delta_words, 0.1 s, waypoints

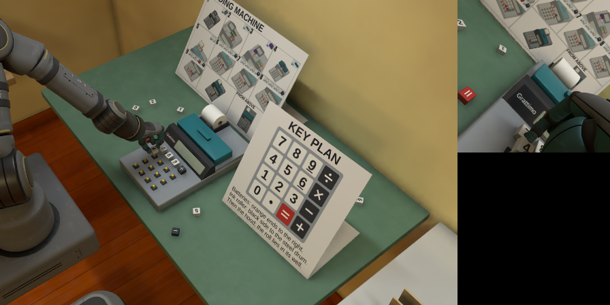R -192 1035 934, 0 100 0, 79 0 61, 5, tips 13 28 104, 13 53 105, 6 37 53. Base. Camera 1101, 1 75 66, 100 -1 0

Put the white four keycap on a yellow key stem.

R down 7 tipaway 1 cw 2 tipright 2 close 5t501510497i501491497m500500500 B500500500
